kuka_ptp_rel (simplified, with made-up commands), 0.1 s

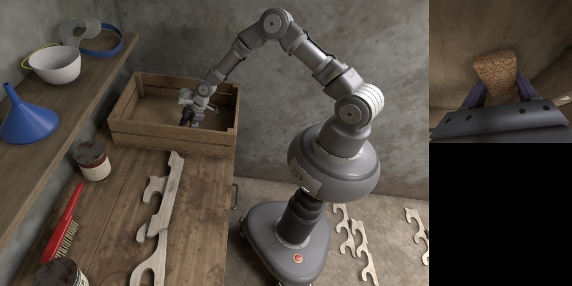R joints 77 63 27 93 -13 14 -47, 403 -454 836, 41 -5 -91, 13 99 0, 61. Torso joints 175. Camera 789 323 1690, -39 -56 -73, -85 53 5

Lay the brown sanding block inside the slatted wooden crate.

PTP_REL {A1 -0.06, A2 -0.99, A3 -0.10, A4 0.72, A5 0.34, A6 -0.02, A7 0.58}
GRIP(51.2)
